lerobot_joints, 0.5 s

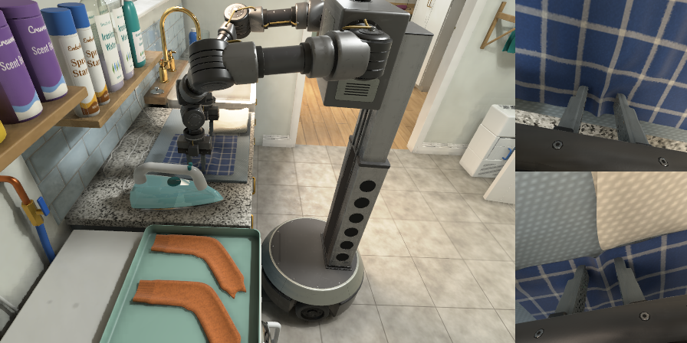R joints 86 4 -122 74 -48 8 69, 552 -41 29, -1 18 -98, -100 -6 0, 34. L joints 89 17 -126 85 -54 1 -107, 539 185 28, 0 1 -100, -100 -6 0, 34. Torso joints 849. Base. Camera 300 1041 681, 2 -80 -61, -100 -6 5
{"right_j1.pos": 85.7, "right_j2.pos": 4.4, "right_j3.pos": -121.7, "right_j4.pos": 73.9, "right_j5.pos": -48.3, "right_j6.pos": 7.9, "right_j7.pos": 69.4, "right_grip.pos": 31, "left_j1.pos": 88.8, "left_j2.pos": 17.0, "left_j3.pos": -125.8, "left_j4.pos": 85.4, "left_j5.pos": -54.1, "left_j6.pos": 1.4, "left_j7.pos": -107.0, "left_grip.pos": 31, "t1.pos": 849.3, "forward.pos": 0.0, "left.pos": 0.0, "turn_left.pos": 0.0}

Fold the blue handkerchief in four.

{"right_j1.pos": 85.4, "right_j2.pos": 4.0, "right_j3.pos": -121.9, "right_j4.pos": 73.1, "right_j5.pos": -48.4, "right_j6.pos": 8.1, "right_j7.pos": 69.1, "right_grip.pos": 11, "left_j1.pos": 88.5, "left_j2.pos": 17.3, "left_j3.pos": -125.8, "left_j4.pos": 85.2, "left_j5.pos": -53.5, "left_j6.pos": 1.3, "left_j7.pos": -107.5, "left_grip.pos": 13, "t1.pos": 848.8, "forward.pos": 0.0, "left.pos": 0.0, "turn_left.pos": 0.0}
